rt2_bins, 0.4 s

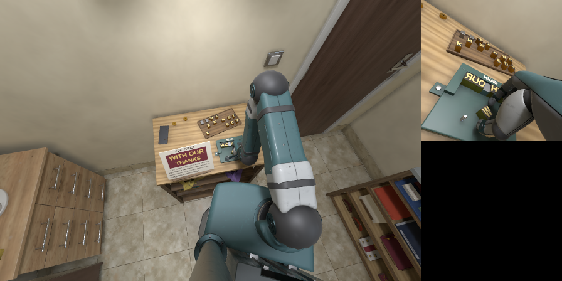R 409 153 38, -3 12 -99, 98 19 -1, 19, tips 15 23 124, 15 71 125, 7 43 72. Base. Head 14 63. Camera 1 188 950, 44 11 -89, 24 -97 0

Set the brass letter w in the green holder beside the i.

0 127 129 128 69 114 220 205 128 128 128 128 128 128 128 128 129 128 128 128 128 128
